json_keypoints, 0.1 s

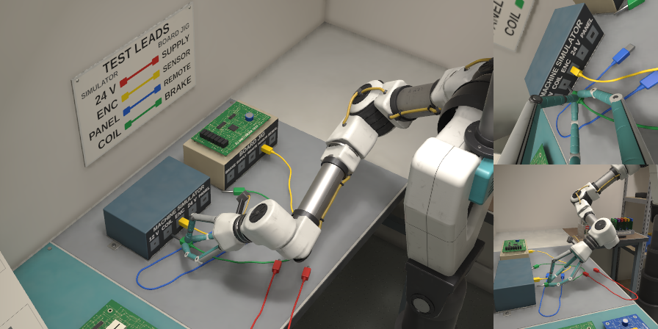R 563 44 47, 75 0 -66, -66 0 -75, 4, tips 0 0 195, 11 4 199, -12 4 199. Base. Camera -284 1001 1407, 44 -61 -66, -81 -59 1
{"arm": {"points": [472.1, 44.4, 126.0, 570.4, 43.8, 56.2, 554.9, 43.9, 38.3], "thumb": [0.0, -0.3, 195.4], "index": [11.2, 3.9, 198.8], "middle": [-11.7, 4.3, 198.7]}, "base": [0.0, 0.0, 0.000]}

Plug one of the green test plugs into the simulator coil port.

{"arm": {"points": [472.2, 44.6, 124.6, 577.0, 44.3, 62.9, 551.4, 44.4, 32.3], "thumb": [0.0, 11.5, 190.5], "index": [-18.8, -6.1, 185.8], "middle": [16.3, -8.7, 185.7]}, "base": [0.0, 0.2, 0.000]}
